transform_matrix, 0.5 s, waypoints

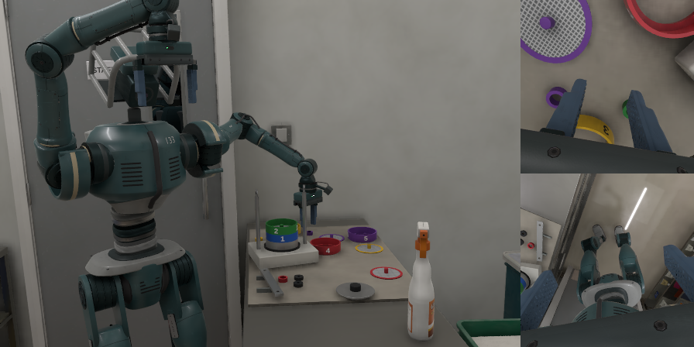R 407 -82 572, 0 0 -100, 0 -100 0, 110. L 84 628 81, 0 0 -100, 9 -100 0, 43. Base. Camera 1391 -588 601, -78 60 -18, 61 79 -3
right matrix: 1.000 -0.001 0.003 0.407 -0.001 -1.000 -0.001 -0.082 0.003 0.001 -1.000 0.572; gripper: 0.110
left matrix: 0.996 0.090 0.001 0.084 0.090 -0.996 0.000 0.628 0.001 0.000 -1.000 0.081; gripper: 0.043
base: 0.000 0.000 0.000

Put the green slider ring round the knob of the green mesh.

right matrix: 1.000 -0.002 0.000 0.408 -0.002 -1.000 0.001 -0.084 0.000 -0.001 -1.000 0.572
left matrix: 0.996 0.090 0.000 0.085 0.090 -0.996 0.002 0.627 0.000 -0.002 -1.000 0.082
base: 0.087 -0.052 0.193
